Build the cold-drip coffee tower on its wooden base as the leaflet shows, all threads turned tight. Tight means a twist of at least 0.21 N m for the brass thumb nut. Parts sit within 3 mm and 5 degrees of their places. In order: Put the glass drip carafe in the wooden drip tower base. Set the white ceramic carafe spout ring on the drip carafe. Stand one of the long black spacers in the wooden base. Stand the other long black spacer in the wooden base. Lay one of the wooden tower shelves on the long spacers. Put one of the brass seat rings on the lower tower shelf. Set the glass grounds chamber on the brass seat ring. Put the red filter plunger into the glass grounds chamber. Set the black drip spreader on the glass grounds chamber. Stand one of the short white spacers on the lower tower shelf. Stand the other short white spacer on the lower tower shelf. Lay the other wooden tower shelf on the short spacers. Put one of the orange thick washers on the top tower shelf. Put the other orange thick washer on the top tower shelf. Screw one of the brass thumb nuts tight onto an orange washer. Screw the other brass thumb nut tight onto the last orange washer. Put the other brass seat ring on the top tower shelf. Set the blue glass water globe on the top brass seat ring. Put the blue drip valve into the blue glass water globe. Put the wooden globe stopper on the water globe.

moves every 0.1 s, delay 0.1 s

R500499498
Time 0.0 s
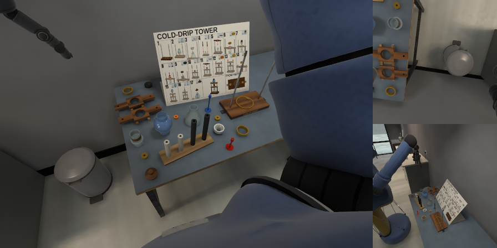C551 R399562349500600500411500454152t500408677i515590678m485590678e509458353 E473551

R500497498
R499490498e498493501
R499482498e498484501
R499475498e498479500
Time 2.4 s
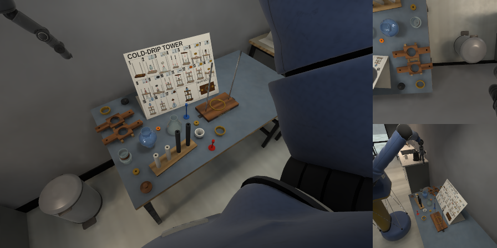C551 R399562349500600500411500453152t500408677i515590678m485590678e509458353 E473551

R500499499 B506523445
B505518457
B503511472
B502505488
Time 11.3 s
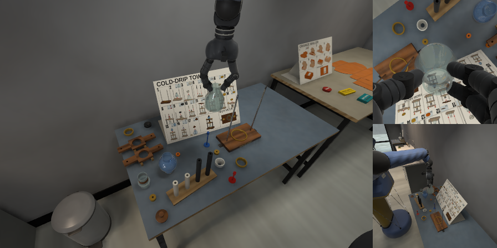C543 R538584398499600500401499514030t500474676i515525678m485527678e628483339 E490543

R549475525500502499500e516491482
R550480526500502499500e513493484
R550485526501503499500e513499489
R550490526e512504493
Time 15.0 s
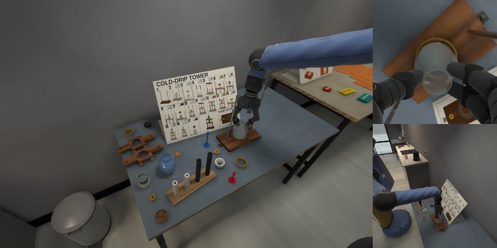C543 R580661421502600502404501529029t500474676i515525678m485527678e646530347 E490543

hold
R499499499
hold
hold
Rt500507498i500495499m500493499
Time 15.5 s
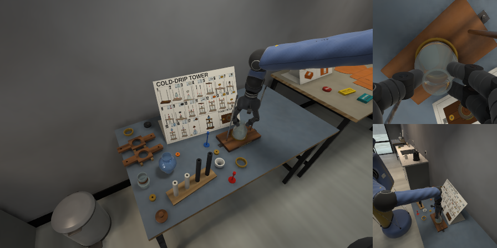C543 R580661421502600502404501529030t500474676i515525678m485527678e646530347 E490543

Rt500501500i500499500m500499500
Rt500499500i500501500m500501500
Rt500498500i500503500m500503500
Rt500497500i500504500m500504500
R499499499t500493500i500508500m500507500
Rt500486499i500513500m500512499
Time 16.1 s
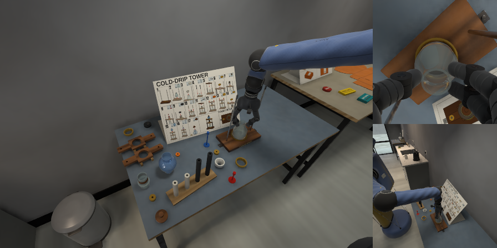C543 R580661421502600502404501529037t500470677i515528678m485530678e646530347 E490543

Rm500509499
Rt500493500m500506500
hold
hold
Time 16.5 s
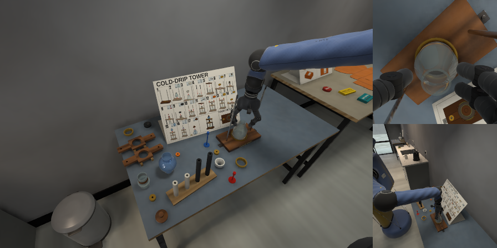C543 R580662421502600502404501529060t500458677i515540678m485541678e646530347 E490543

Ri500501500
R499494499
R499486499
R499473499
R499457499e503483493
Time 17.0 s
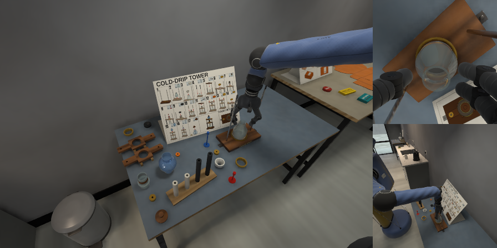C543 R580656421502600502404501529060t500458677i515541678m485541678e647528346 E490543

R498446498e503477491
R497438497e502476491
R497435496e501474490
R496435495499501500500e499474491
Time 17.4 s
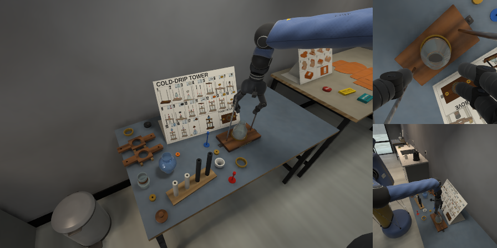C543 R580631420501600503404500529060t500458677i515541678m485541678e649517341 E490543

R494436493e498474491
R492436490499500500500e496472491
R489442487e494470491
R487452484e491465490
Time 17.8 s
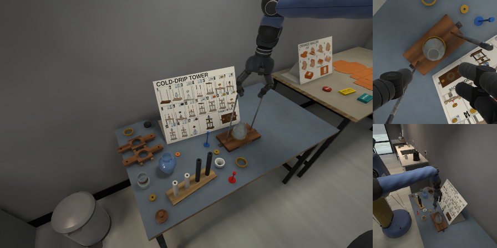C543 R577604416501600503404500529060t500458677i515541678m485541678e649504335 E490543

R485465481e489463489
R483478477499500500500e491473491
R480493473e497490495
R478509470e502505501
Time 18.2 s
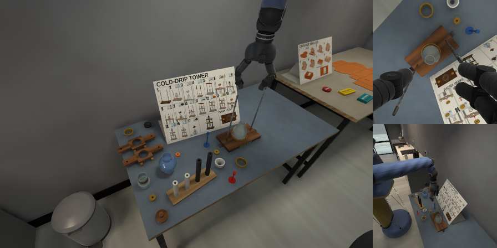C543 R570595407501600502404500529060t500458677i515541678m485541678e646492331 E490543

R476524467e506518507
R474536465499500501500
R474544465
R476548467e497522514
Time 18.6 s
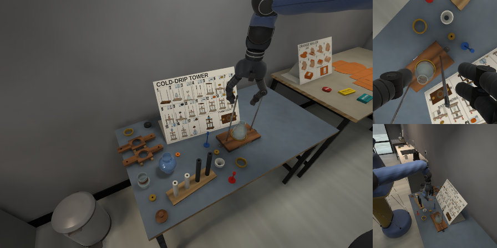C543 R559610393501600501404500529060t500458677i515541678m485541678e647500335 E490543

R478551469e496522515
R480554471499500501500e495525517
R482556475e493529519
R485557479e491531520
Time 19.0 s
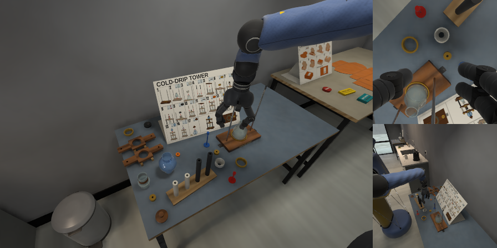C543 R551634381501600500404501529060t500458677i515541678m485541678e643509343 E490543

R488558482e492533519
R490560485e492535519
R493559488e493537517
R495555492e493535515
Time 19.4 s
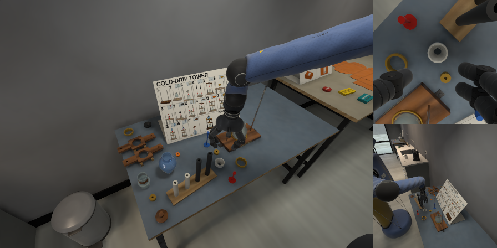C543 R546660375501600500404501529060t500458677i515541678m485541678e637523352 E490543

R497546495e496535511
R499533497e503535505
R500519498e508529500
R500507499e507516498
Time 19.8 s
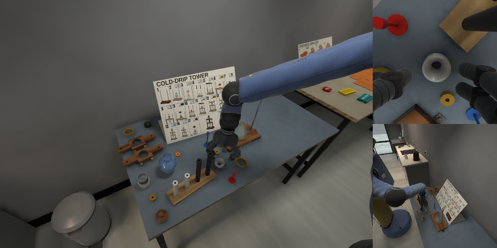C543 R546676373500600500404500529060t500458677i515541678m485541678e637536356 E490543

hold
R499498500500500500500
hold
hold
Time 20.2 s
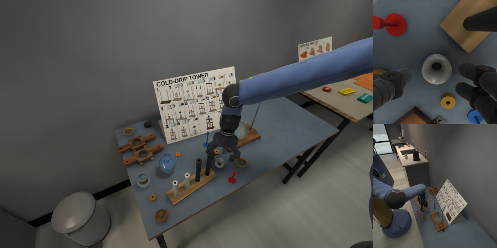C543 R546677374500600500404500529060t500458677i515541678m485541678e637537356 E490543

R499508499e505517499
R499518498e507531499
R500522498e505526500
R500518499
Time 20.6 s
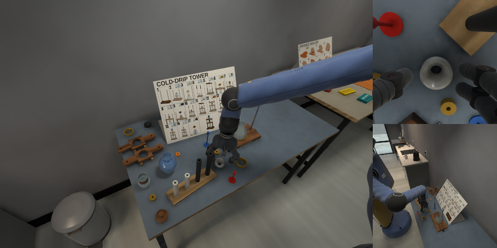C543 R546683373500600500404500529060t500458677i515541678m485541678e638545356 E490543

R499510499
hold
hold
hold
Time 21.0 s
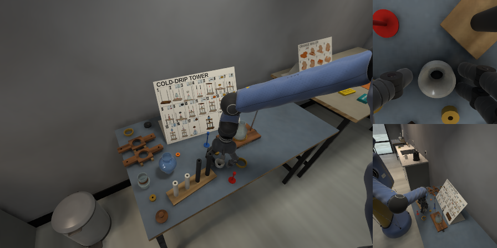C543 R546686373500600500404500529060t500458677i515541678m485541678e638548357 E490543

Rt500505500i500496500m500496500
Ri500495500m500495500
Rt500505500m500495500
Rt500506500i500495500m500495500
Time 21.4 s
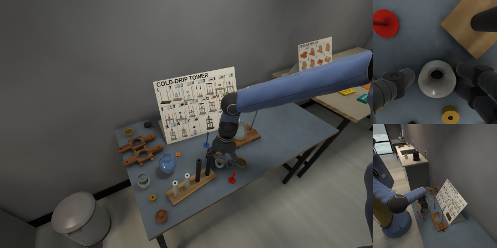C543 R546687373500600500404500529052t500462677i515537678m485537678e638548357 E490543

Rt500506500i500495500m500495500
Rt500506500i500495500m500495500
Rt500506500i500495500m500495500
Rt500502499i500499500m500499499
Rt500505498i500497499m500496499
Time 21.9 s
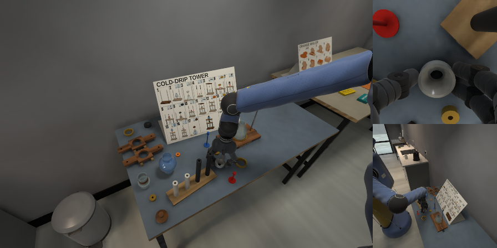C543 R546686373500600500404500529043t500467677i515533678m485533679e638547357 E490543

Rt500509497i500494498m500493498
R499497499t500511497i500493498m500492498
R499488499m500492498
R499476499m500492498
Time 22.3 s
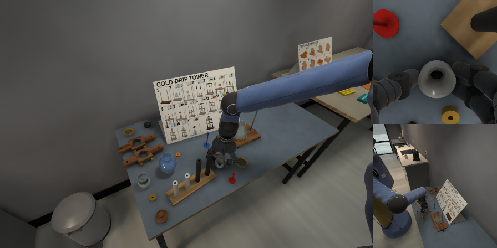C543 R546686373500600500404500529041t500468676i515532678m485533678e638547356 E490543

R500462500i500493498e509480492
R500451501e510473490
R501443503e511469488
R502439504e512467486
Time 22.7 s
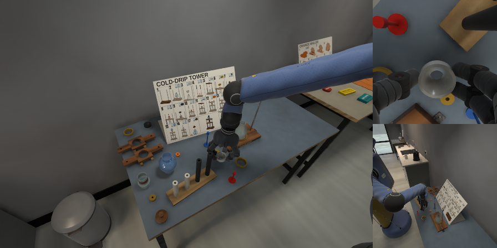C543 R546668374500600500404500529041t500469676i515532677m485533678e642535352 E490543

R504438507e511469485
R506438509e512471484
R508439513e511472484
R511440516e510474484
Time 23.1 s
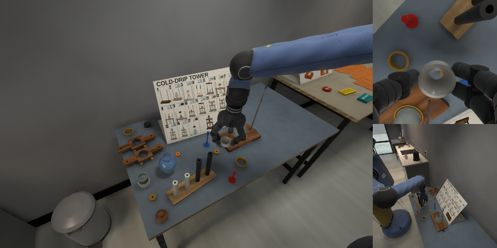C543 R549642378499600501404499529041t500469676i515532677m485533678e647522345 E490543

R513442519e509477484
R515444523e507478485
R518448527e506481487
R521451530e504483489
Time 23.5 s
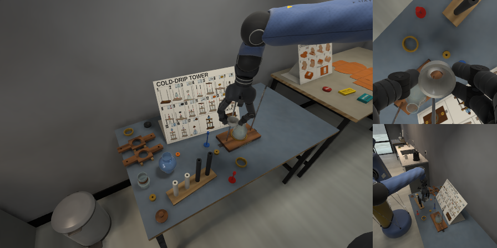C543 R555617387500600500404499529041t500469676i515532677m485533678e650511338 E490543

R524456533e502484491
R525462536e498479492
R524473535e493474493
R522484531e490472494
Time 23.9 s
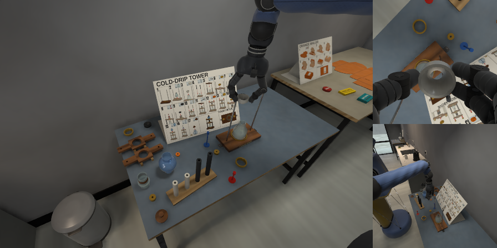C543 R566600402499600500404499529041t500469676i515532677m485533678e649502334 E490543

R520497528e490479498
R519508525e494495503
R517524522e498511508
R514536519e502524512
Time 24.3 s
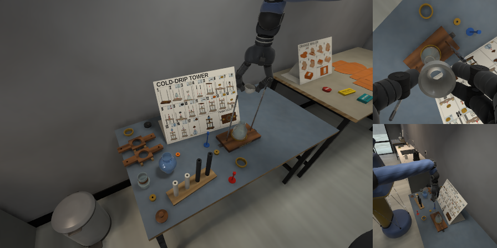C543 R575601414500600499404500529041t500469676i515532677m485533678e646498335 E490543

R511547515501500500500
R508556511
R505560507
R503559503e500528512
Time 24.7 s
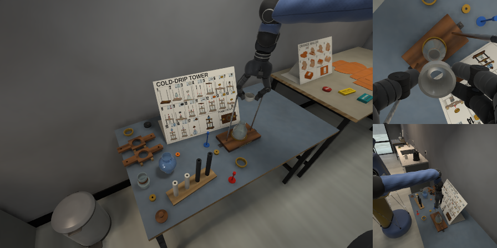C543 R580623421500600499404500529041t500469676i515532677m485533678e646511341 E490543

R502555501
R500549500
R499538499e502528508
R499526497e504527505
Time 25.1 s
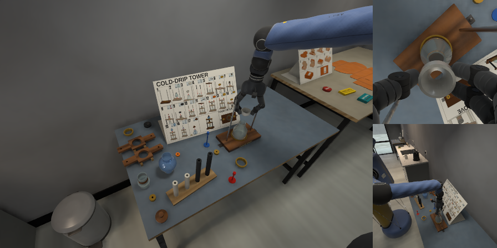C543 R581646422500600499404500529041t500469676i515532677m485533678e646521345 E490543

R499513497e505521502
Re502510501
hold
hold
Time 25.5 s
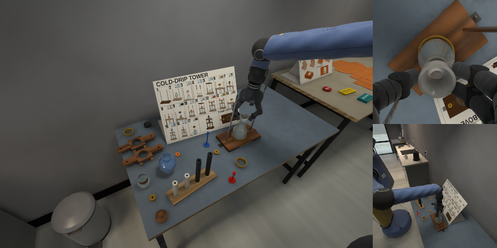C543 R581651422500600500404500529041t500469676i515532677m485533678e647526346 E490543

hold
hold
hold
R499500497
R499502496
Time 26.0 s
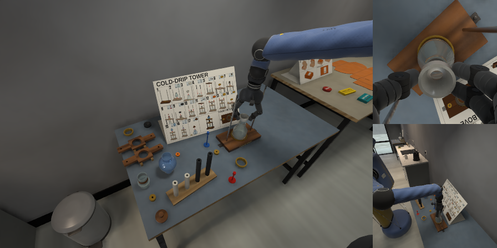C543 R581651422500600500404500529041t500469676i515532677m485533678e647526345 E490543

R499503496
R498503497
R498502498
R499502499
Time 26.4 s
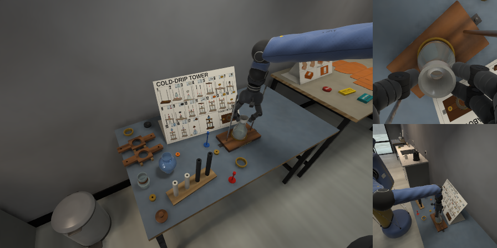C543 R580653421500600500404500529041t500469676i515532677m485533678e647527346 E490543

R500503499
R500503499
R499503499
R499503499
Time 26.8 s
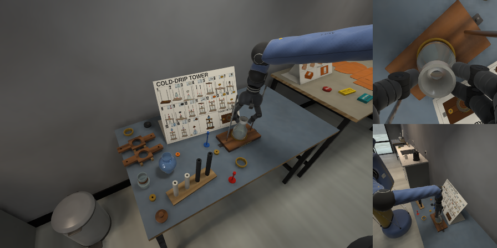C543 R580655421500600500404500529041t500469676i515532677m485533678e647528346 E490543

R499503498
R499502498
hold
hold
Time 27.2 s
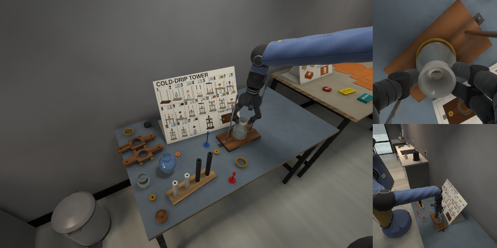C543 R580657421500600500404500529041t500469676i515532677m485533678e647529346 E490543

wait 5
Rt500505499i500496499m500495499
Rt500501500i500499500m500499500
Rt500499500i500501500m500501500
R499498498t500497500i500503500m500503500
Rt500496500i500504500m500504500
Rt500492500i500507500m500507500
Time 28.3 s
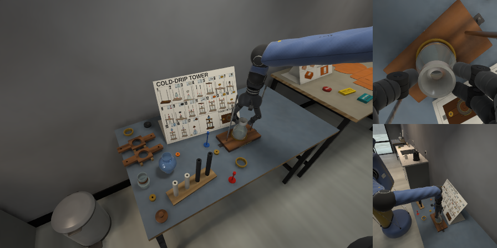C543 R580657421500600500404500529047t500465677i515535678m485535678e647529346 E490543

Ri500505500m500504500
Rm500503500
hold
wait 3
R499494499
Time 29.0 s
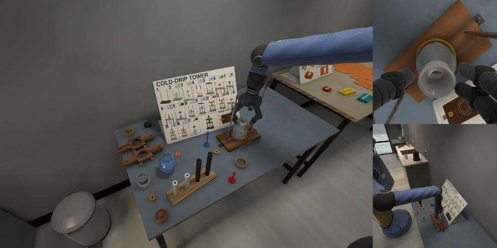C543 R580657421500600500404500529058t500459677i515539678m485540678e647529346 E490543

R499486499
R499475499
R499461499e499483496
R499449499e499477494
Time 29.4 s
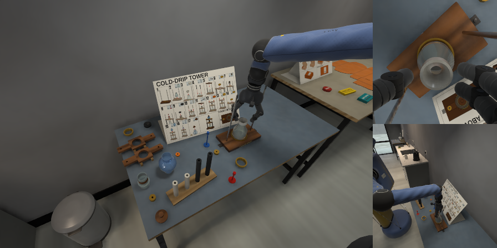C543 R580647421500600500404500529058t500459677i515539678m485540678e648524344 E490543

R499441499e499476493
R499438499e498476493
R498438498e497475493
R496440495e496475493
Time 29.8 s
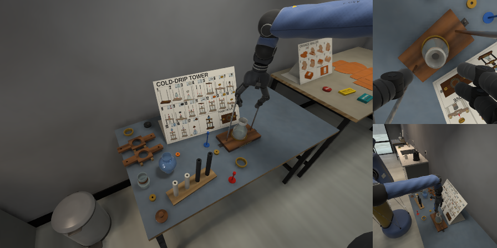C543 R580622421499600501404499529058t500459677i515539678m485540678e649513339 E490543

R491444490
R487452486499498500500e495477493
R485464483500494500500e497480492
R482473479502487502500e505488489
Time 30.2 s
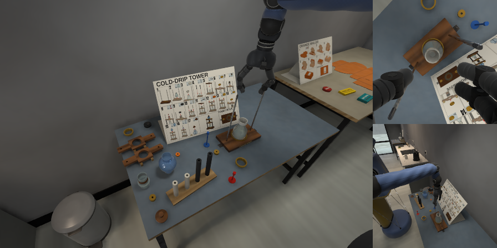C543 R576601415499600501403499525058t500459677i515539678m485540678e648502335 E490543

R479479473504480504500e514496484
R474484466505475505500e518501482
R469490460505472506500e519506483
R464494457505471506500e518508485
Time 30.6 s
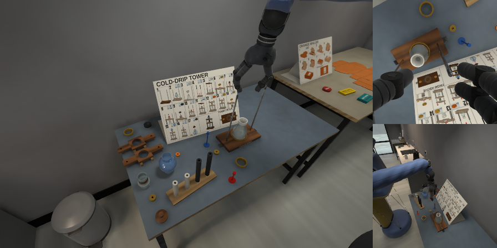C543 R565595402491599507401492489058t500459677i515540678m485540678e655501327 E490543

R462498454505472506500e516509487
R462500455505472506500e515511489
R465503457505471507500e515513489
R467507460505471507500e515515491
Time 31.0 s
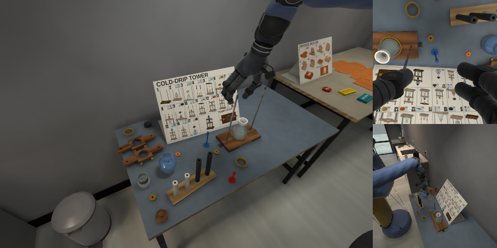C543 R549595383480598510415488448058t500459677i515540678m485540678e661504323 E490543

R470512463505471507500e513517494
R473518467505471507500e512520496
R476523471505471507500e512523498
R480527475505471507500e511525499
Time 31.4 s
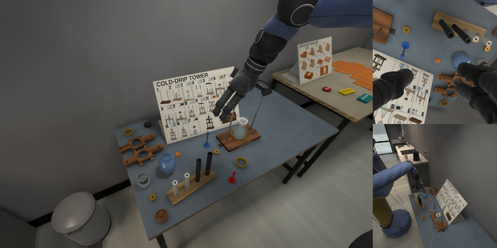C543 R537603369468595506447488416058t500459677i515540678m485540678e664510322 E490543

R483532478505472507500e509527501
R485538482506472507500e509528502
R488542486506471507500e507528504
R491545489506472506500e504529507
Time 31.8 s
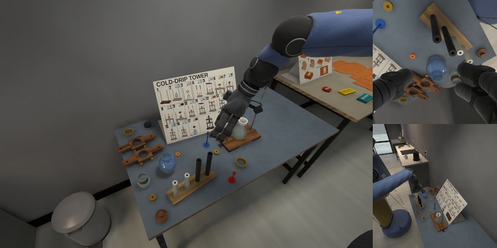C543 R531619361459591498488493401058t500459677i515540678m485540678e665519325 E490543

R494545493505475506500e501527508
R497540496504480505500e502522506
R499530497503486504500
R499518498502491502500
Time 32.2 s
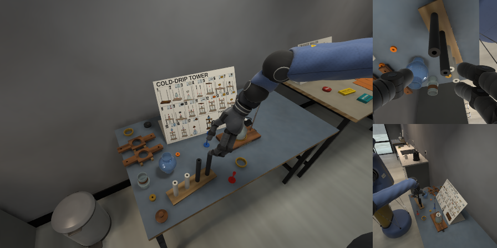C543 R529636358455588490519499402058t500459677i515540678m485540678e665528329 E490543

R500507499
hold
hold
R499508502501500500500t500504500i500497501m500497500
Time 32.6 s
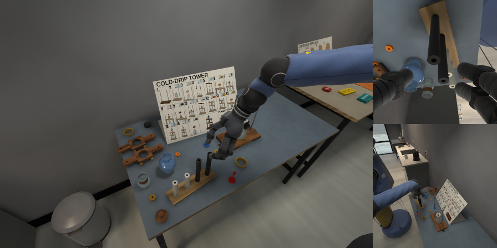C543 R529638359454588489523500403058t500459677i515540678m485540678e664529329 E490543

R498518504t500512500i500489500m500488500e501516504
R499523503t500512500i500488500e502524504
R500523501t500501500i500499500m500499500
R500523499t500504499i500496499m500497499
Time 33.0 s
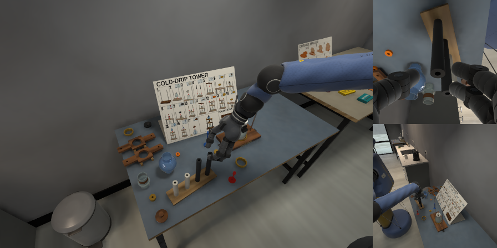C543 R529648360454588489523500403038t500469677i515530678m485530678e664536332 E490543

R499522498t500503500i500497500m500496500
R499522498t500504499i500497499m500497499
R499522499t500506498i500496499m500495499
R499520499t500501500i500498500m500498500
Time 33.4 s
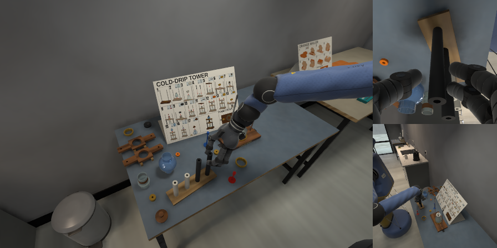C543 R529658360454588489523500403033t500472676i515528677m485528677e662541334 E490543

R500517498t500502500i500499500e500507502
R500509499t500504500i500497500m500497500
Rt500499501i500499501m500500501
Rt500501500i500499500m500498500
